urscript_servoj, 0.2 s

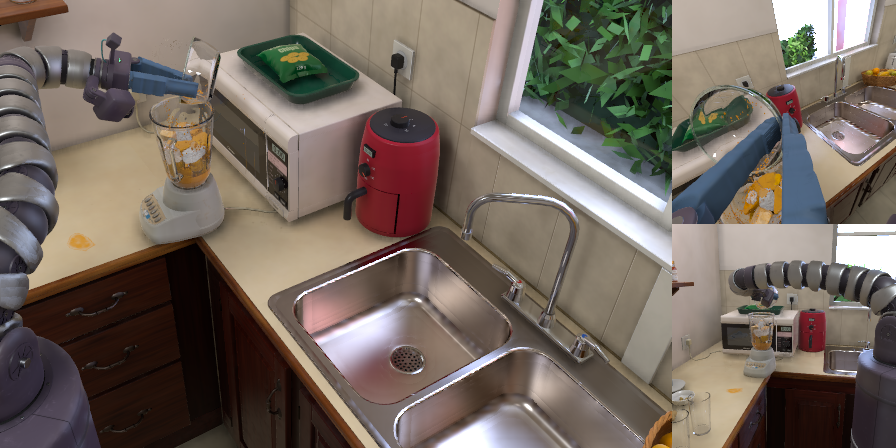R joints 3 26 -18 4 -67 33 -79, 797 -51 1342, 35 -91 -24, -94 -35 -4, 6. Torso joints 404. Camera -550 -627 2133, 76 13 -63, 20 -98 4
servoj([0.0446, 0.4494, -0.3195, 0.0712, -1.1733, 0.5789, -1.3721])
rq_move(242)
set_torso([0.404])

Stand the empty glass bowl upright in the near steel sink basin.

servoj([0.0819, 0.4175, -0.3054, 0.0767, -0.9934, 0.5508, -1.4052])
rq_move(255)
